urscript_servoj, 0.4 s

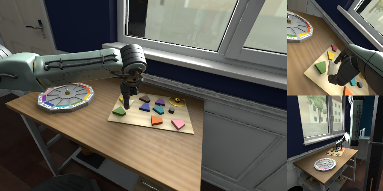R joints 58 -2 101 35 -89 -73, 383 -254 92, 0 0 -100, 95 31 0, 29, tips 20 22 149, 20 88 150, 8 52 77, -13 50 69. Torso joints 779. Camera -65 -436 440, 82 20 -54, 30 -95 10
servoj([1.0141, -0.0404, 1.7700, 0.6193, -1.5535, -1.2794])
rq_move(191)
set_thumb([0.020, 0.022, 0.149])
set_index([0.020, 0.088, 0.150])
set_middle([0.008, 0.052, 0.077])
set_ring([-0.013, 0.050, 0.069])
set_torso([0.779])

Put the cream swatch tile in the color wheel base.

servoj([0.8142, -0.1453, 1.8737, 0.6173, -1.5677, -1.2774])
rq_move(223)
set_thumb([0.021, 0.036, 0.147])
set_index([0.022, 0.075, 0.148])
set_middle([0.008, 0.053, 0.076])
set_ring([-0.014, 0.052, 0.067])
